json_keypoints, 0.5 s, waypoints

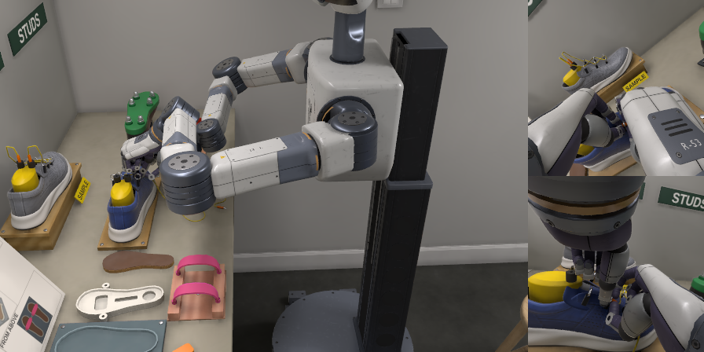R 579 -37 91, 56 41 -72, 83 -33 46, 0, tips 19 35 106, 23 54 108, 6 45 63, -10 43 56, -22 42 51. L 572 -17 111, 14 -3 -99, -99 4 -14, 0, tips 15 -39 125, 16 -54 126, 7 -44 69, -10 -41 62, -22 -40 56. Base. Camera 272 1180 870, -2 -84 -54, -100 3 -1
{"right": {"points": [511.7, -86.1, 177.2, 570.8, -33.4, 86.4, 587.3, -40.0, 95.6], "thumb": [18.9, 34.7, 105.9], "index": [22.7, 54.0, 108.1], "middle": [6.4, 44.9, 62.6], "ring": [-10.4, 43.2, 55.6], "little": [-22.0, 41.9, 51.0]}, "left": {"points": [555.1, -13.4, 229.5, 562.1, -17.0, 109.4, 581.8, -17.9, 112.2], "thumb": [15.0, -39.5, 124.6], "index": [16.2, -53.9, 126.2], "middle": [6.6, -44.0, 69.3], "ring": [-10.0, -41.1, 61.7], "little": [-21.6, -39.5, 55.9]}, "base": [0.0, 0.0, 0.000]}

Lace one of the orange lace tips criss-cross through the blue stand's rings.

{"right": {"points": [511.6, -85.0, 177.5, 567.0, -31.0, 84.7, 590.8, -40.4, 97.8], "thumb": [17.6, 30.4, 106.6], "index": [18.9, 62.9, 108.2], "middle": [6.4, 43.4, 73.6], "ring": [-9.8, 41.4, 63.9], "little": [-21.0, 39.8, 58.5]}, "left": {"points": [554.8, -13.0, 229.7, 561.5, -16.7, 109.5, 581.8, -17.6, 112.5], "thumb": [15.8, -45.5, 122.9], "index": [17.2, -47.2, 124.2], "middle": [6.6, -44.0, 69.1], "ring": [-10.1, -41.4, 61.6], "little": [-21.1, -39.4, 56.5]}}
